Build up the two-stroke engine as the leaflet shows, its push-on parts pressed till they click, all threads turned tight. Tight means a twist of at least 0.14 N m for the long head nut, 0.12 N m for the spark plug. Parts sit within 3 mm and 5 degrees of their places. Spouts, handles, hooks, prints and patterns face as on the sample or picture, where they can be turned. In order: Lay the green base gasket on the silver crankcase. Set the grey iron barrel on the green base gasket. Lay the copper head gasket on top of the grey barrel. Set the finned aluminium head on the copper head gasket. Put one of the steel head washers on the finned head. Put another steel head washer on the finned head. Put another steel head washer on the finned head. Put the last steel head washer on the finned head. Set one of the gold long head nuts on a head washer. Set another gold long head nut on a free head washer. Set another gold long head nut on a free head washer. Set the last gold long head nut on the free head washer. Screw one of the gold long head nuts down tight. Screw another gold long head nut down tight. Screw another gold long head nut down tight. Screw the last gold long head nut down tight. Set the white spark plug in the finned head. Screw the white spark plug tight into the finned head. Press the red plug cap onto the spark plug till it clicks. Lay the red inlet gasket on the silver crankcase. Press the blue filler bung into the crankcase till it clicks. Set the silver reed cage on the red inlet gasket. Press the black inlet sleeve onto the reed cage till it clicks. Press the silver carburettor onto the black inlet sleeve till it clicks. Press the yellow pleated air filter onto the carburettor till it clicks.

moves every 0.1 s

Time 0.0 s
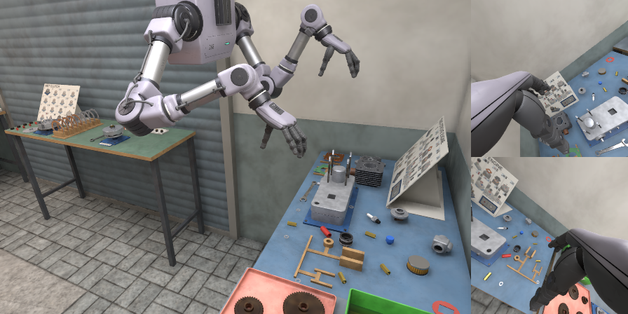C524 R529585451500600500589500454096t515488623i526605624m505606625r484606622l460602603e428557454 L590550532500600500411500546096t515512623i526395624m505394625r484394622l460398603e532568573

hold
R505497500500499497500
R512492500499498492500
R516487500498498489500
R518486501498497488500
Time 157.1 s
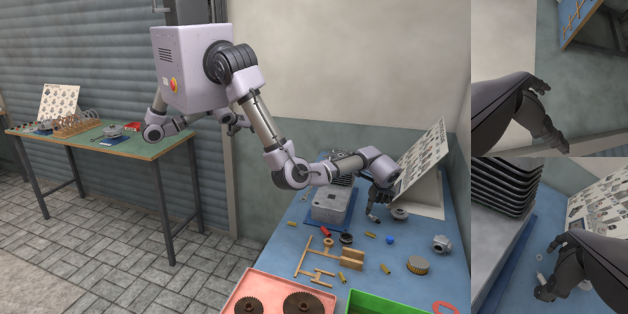C524 R617665486485599501564509576044t515506622i524586622m505544574r489540566l473538559e534604445 L502633616489574567403508475096t515512623i526395624m505394625r484394622l460398603e403606564

R500501511499516493500t500510487i499491487
R500502511500516492500t500510488i499491489
R500504511500516492500t500510493i499491494
R500506510500514494500t500510497i499490498
R500506509499512494500t500504499i500497499
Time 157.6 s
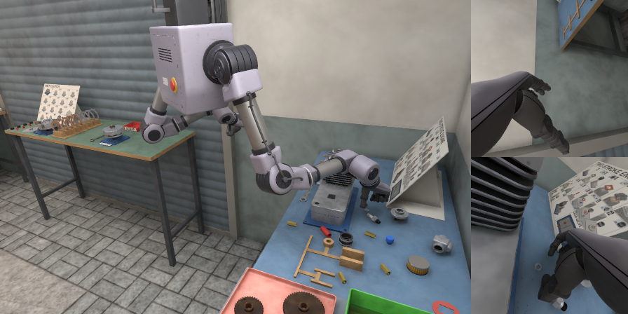C524 R617666492498600504583500555021t516521609i523571610m505544574r489540566l473538559e523610450 L502633616489574567403508475096t515512623i526395624m505394625r484394622l460398603e403606564

R500506507499511495500t500503499i500496499m500500499r500500499l500500499
R500509505500508496500i500498500m500500501r500499500l500499500
R500512504500505497500t500502500i500497501l500500501
R500508502t500503500m500500501r500500501l500500501
R500502501500501500500t500501500i500498499
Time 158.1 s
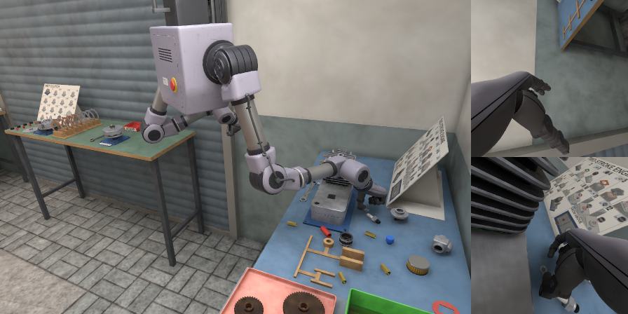C524 R618671494504600503589495546016t516525608i523568610m505544575r489540566l473538560e518612456 L502633616489574567403508475096t515512623i526395624m505394625r484394622l460398603e403606564

Rt500503499i500496498m500500497r500501498l500500498
Rt500501500i500499500m500500499r500500499l500500499
Ri500499500
Ri500502501m500500502r500500501l500500501
R500501500m500500501r500500501
R500507499
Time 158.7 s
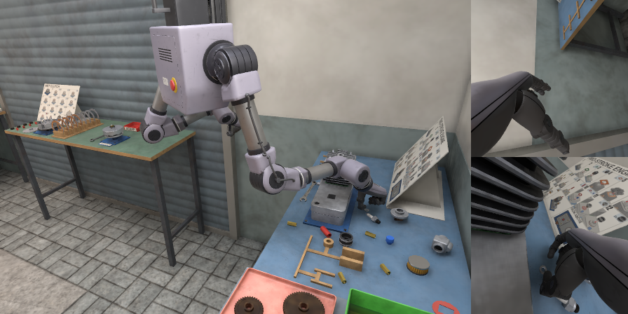C524 R618671494504600503589495545014t516526608i523567609m505544574r489540566l473538560e519612456 L502633616489574567403508475096t515512623i526395624m505394625r484394622l460398603e403606564

R500512500
R500512500
R500510500
hold
hold
Rt500502501i500498500
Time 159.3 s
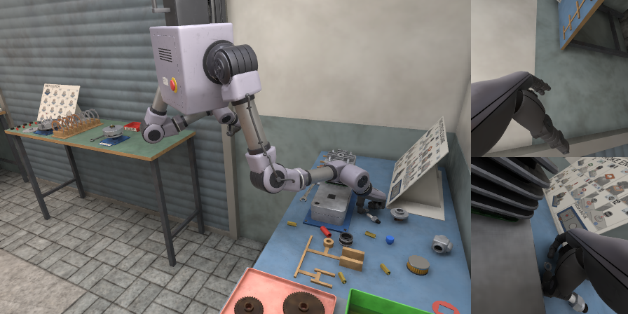C524 R618675494503600503589495545015t516526608i523567610m505544574r489540566l473538560e519612458 L502633616489574567403508475096t515512623i526395624m505394625r484394622l460398603e403606564

Rt500505501i500495500
hold
Ri500495500
Ri500495500
Ri500495500
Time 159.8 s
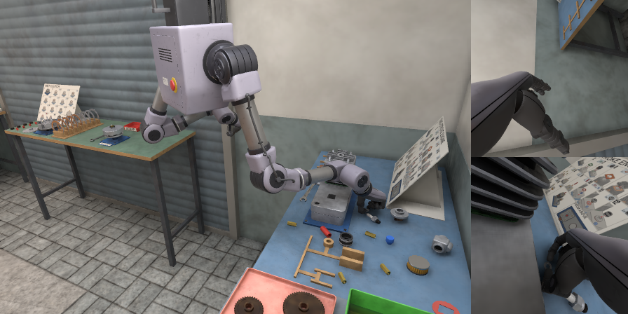C524 R618675494503600503589496545006t516531608i522560610m505544574r489540566l473538560e519612458 L502633616489574567403508475096t515512623i526395624m505394625r484394622l460398603e403606564

Rt500502500i500495500
R500501500t500503500i500495500
Rt500504500i500495500
Rt500501499i500498498
Rt501504498i500496497m500500497r500500497l500500498
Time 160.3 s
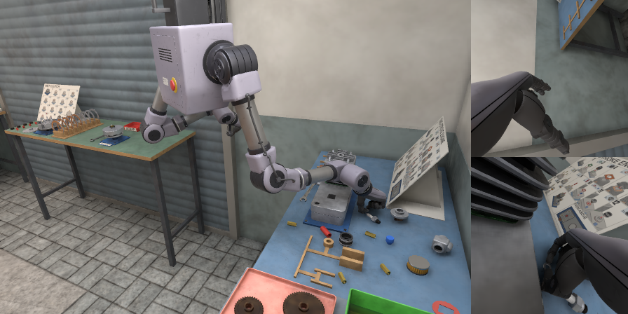C524 R618675494504600503589495545004t516531608i522557610m505544574r489540566l473538560e519612458 L502633616489574567403508475096t515512623i526395624m505394625r484394622l460398603e403606564

R499501499t501505497i500496496
Rt500506498i499494497m500500497r500500497l500500497
Rm500500497r500500497
Rm500500497r500500497l500500498
Rt501506498m500500497r500500497l500500498
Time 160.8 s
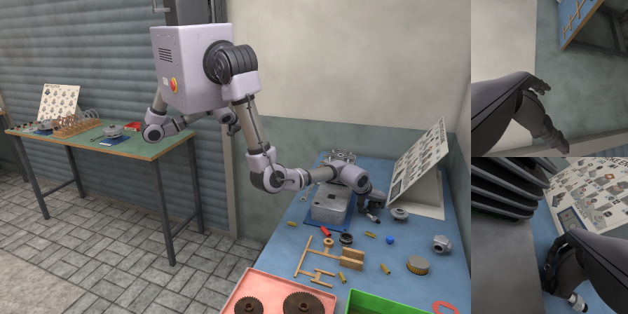C524 R618675494503600503589495545004t515531608i522557610m505544569r489540561l473538556e519612457 L502633616489574567403508475096t515512623i526395624m505394625r484394622l460398603e403606564

hold
R500499500m500500497r500501497l500500498
R500492500
R500483500m500500497r500501498l500501498
R500474501500499500500
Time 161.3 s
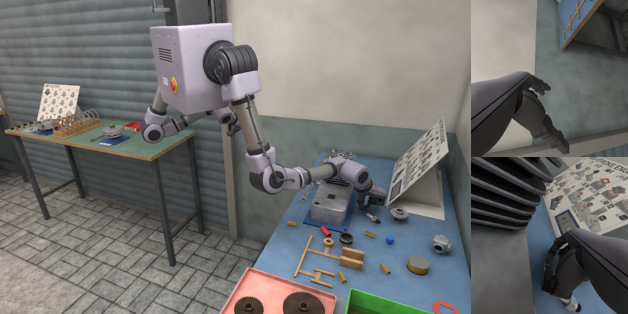C524 R617670494504600503589496546004t515531608i522556610m505544565r488541557l473538553e519612456 L502633616489574567403508475096t515512623i526395624m505394625r484394622l460398603e403606564

R499468504500497500500m500501498r500501498l500501498
R498462510500492500500
R496455515500487500500
R497451516500486500500m500501499r500501500l500501499
R497449515500486500500
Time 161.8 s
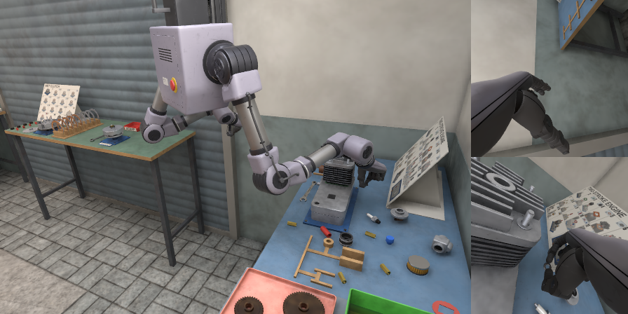C524 R616647500504600503579495561005t515531608i522556610m505545563r488543556l472539551e521611453 L502633616489574567403508475096t515512623i526395624m505394625r484394622l460398603e403606564

R497448516500486501500
R496448517500485501500
R496456518500484501500
R495465520500482501500
R495475522501481500500
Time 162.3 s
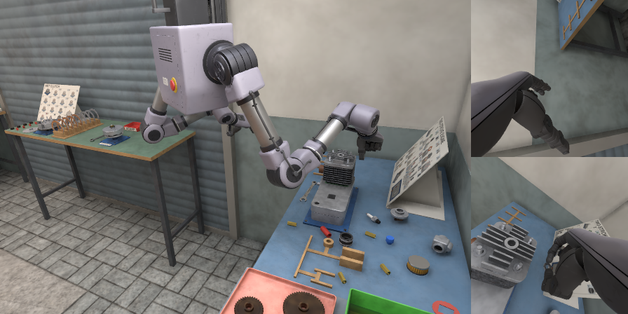C524 R613624510502600504557496582005t515531608i522556610m505546563r488543556l472540551e532607454 L502633616489574567403508475096t515512623i526395624m505394625r484394622l460398603e403606564

R496483522501480500500
R495491521500481501500
R495495521500481501500
R495498521500482501500
R496500519500484500500
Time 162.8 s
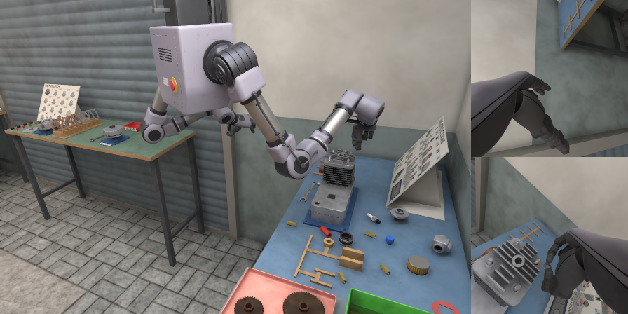C524 R610620521500600504525496597005t515531608i522556610m505546563r488543556l472540551e539605465 L502633616489574567403508475096t515512623i526395624m505394625r484394622l460398603e403606564

R497502517500485500500
R497504514500487500500
R498508510500491500500
R498511507500494500500
R499508504
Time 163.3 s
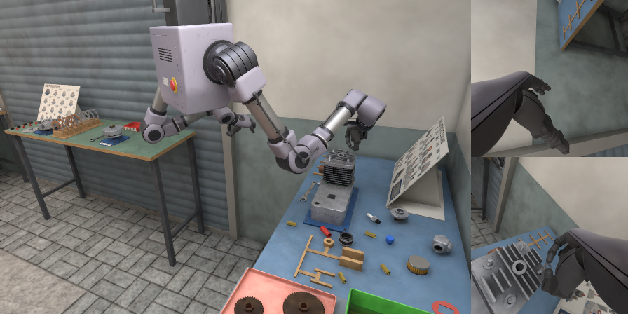C524 R609624527500600504506496600005t515531608i522556610m505546563r488543556l472540551e541604472 L502633616489574567403508475096t515512623i526395624m505394625r484394622l460398603e403606564

R500503501500499500500
hold
hold
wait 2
R500502500
R500505500
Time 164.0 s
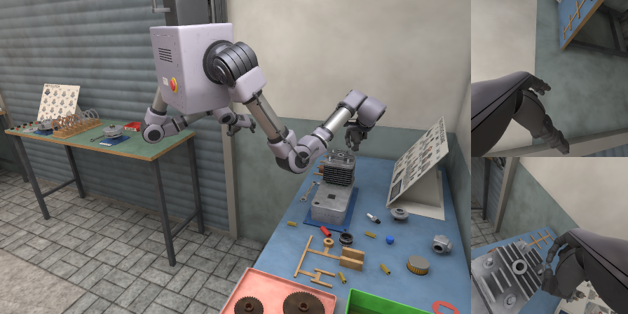C524 R609624527500600504506496600005t515531608i522556610m505546563r488543556l472540551e541604473 L502633616489574567403508475096t515512623i526395624m505394625r484394622l460398603e403606564

R500506500501500501500
R500506499
R500505499
R500506500t502506498l500501500
R500506501
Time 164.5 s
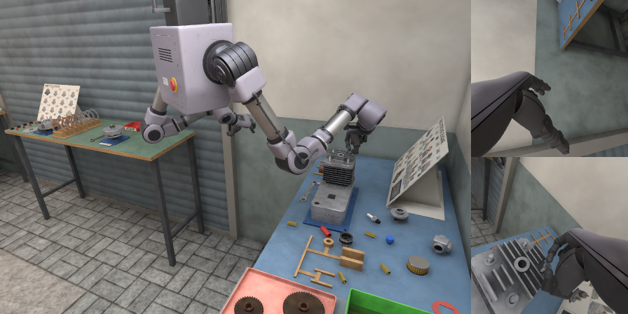C524 R609627527499600505506495600005t515531608i522556610m505546563r488543556l472540551e540604472 L502633616489574567403508475096t515512623i526395624m505394625r484394622l460398603e403606564

R500505500
hold
R500500500
hold
hold
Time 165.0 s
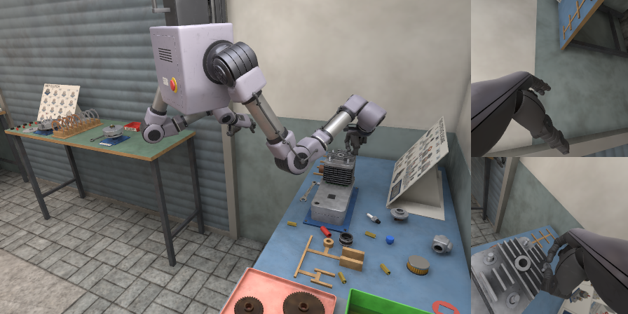C524 R609628527499600505506495600005t516531608i522557610m505546563r488543556l472541551e540605472 L502633616489574567403508475096t515512623i526395624m505394625r484394622l460398603e403606564

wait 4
Rt501503499i500497498
R500499500t500499500i500501500
hold
hold
Rt500497500i501505500m500499503r500499503l500499502
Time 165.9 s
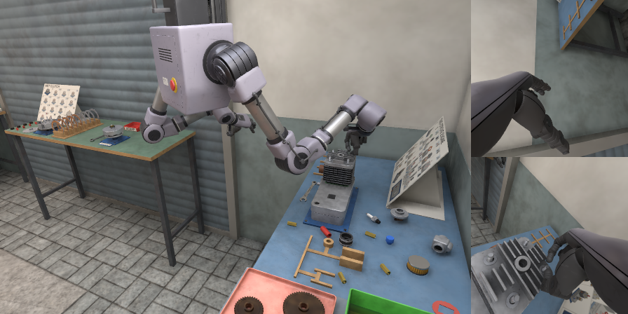C524 R609628527499600505506495600007t516530608i522558610m505546563r488543556l472540551e540605472 L502633616489574567403508475096t515512623i526395624m505394625r484394622l460398603e403606564

Rt500495500i501508500m500498507r500499505l501498505
Rt500496500m500498507r500499505l501497506
Rm500499507r500499505l500498505
Rm500500505r500499505l500499504
Rr500499504
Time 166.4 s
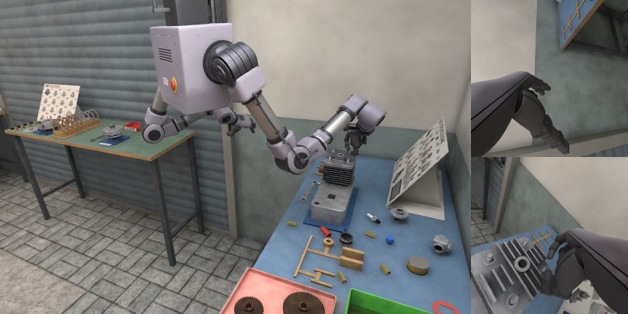C524 R609628528499600505506495600012t516528608i523565610m505543573r489541564l473537559e540605472 L502633616489574567403508475096t515512623i526395624m505394625r484394622l460398603e403606564

hold
Rm500500501r500499501
Rt500497501
R499498499t499495501i500502499
R499489498t499494501
R500481496500502500500t500498500
R502481487500506500500t500502499
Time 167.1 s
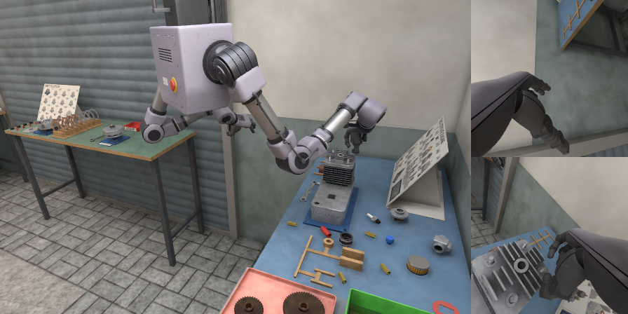C524 R609624527499600505507495600018t515523609i523567609m505543574r489540566l473537559e541604471 L502633616489574567403508475096t515512623i526395624m505394625r484394622l460398603e403606564

R502486476499511501500
R501492468498514501500t500502500
R501496465498515501500
R502500464498516502500
R503502462498517502500
